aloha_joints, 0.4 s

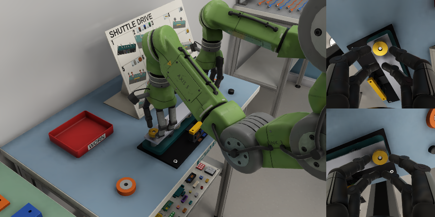R joints -2 -35 96 36 42 -121 152, 454 -181 960, -1 0 -100, -31 -95 0, 32, tips 18 -25 146, 18 23 146, -18 9 146, -18 -10 146. L joints -18 -10 48 75 62 -151 -127, 464 77 962, 1 0 -100, 89 -45 1, 32, tips 19 23 147, 18 -25 147, -18 -9 146, -18 10 146. Torso joints 809. Base. Camera 75 637 1530, 45 -67 -59, -82 -57 2
[-0.307, -0.167, 0.846, 1.317, 1.090, -2.634, -2.209, 0.26, 0.019, 0.023, 0.147, 0.018, -0.025, 0.147, -0.018, -0.009, 0.146, -0.018, 0.010, 0.146, -0.043, -0.618, 1.684, 0.637, 0.729, -2.116, 2.658, 0.25, 0.018, -0.025, 0.146, 0.018, 0.023, 0.146, -0.018, 0.009, 0.146, -0.018, -0.010, 0.146, 0.809, 0.000, 0.000, 0.000]

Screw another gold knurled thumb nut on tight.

[-0.300, -0.202, 1.071, 1.089, 1.021, -2.555, -1.456, 0.32, 0.019, 0.027, 0.147, 0.018, -0.029, 0.146, -0.018, -0.025, 0.147, -0.018, 0.026, 0.147, -0.009, -0.591, 1.627, 0.747, 0.800, -2.243, 1.874, 0.29, 0.018, -0.027, 0.146, 0.018, 0.026, 0.146, -0.018, 0.025, 0.147, -0.018, -0.026, 0.147, 0.809, 0.000, 0.000, 0.000]
